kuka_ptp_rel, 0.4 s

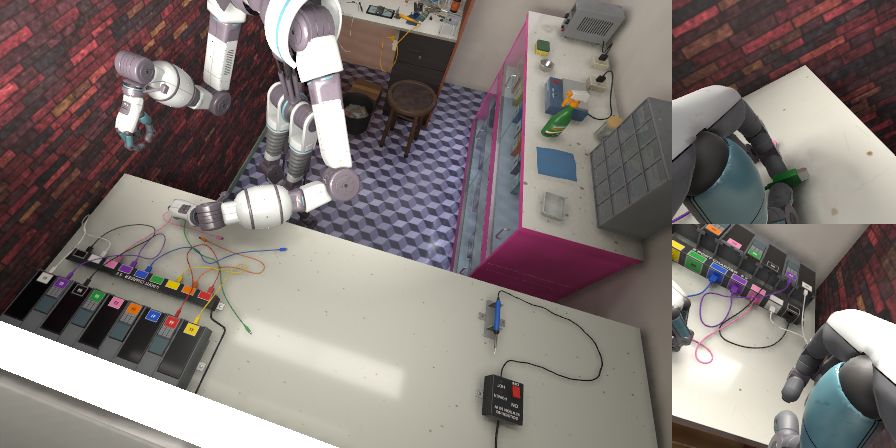R joints 25 5 -17 128 11 -107 5, 548 -54 199, 0 -1 -100, 94 34 0, 2, tips 24 42 133, 27 75 135, 9 54 93. L joints 20 39 -24 100 80 -56 -43, 581 166 4, 4 -30 -95, -50 82 -28, 0, tips 24 -45 133, 27 -71 135, 9 -56 78. Torso joints 568. Base. Camera 647 985 1102, -37 -34 -86, -73 68 5

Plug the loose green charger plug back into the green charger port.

R: GRIP(1.7)
L: GRIP(17.0)
L: SET_thumb({thumb_x 0.0, thumb_y 15.2, thumb_z 1.4})
L: SET_index({index_x -1.4, index_y -13.2, index_z -0.3})
L: SET_middle({middle_x 0.0, middle_y 2.0, middle_z 8.2})
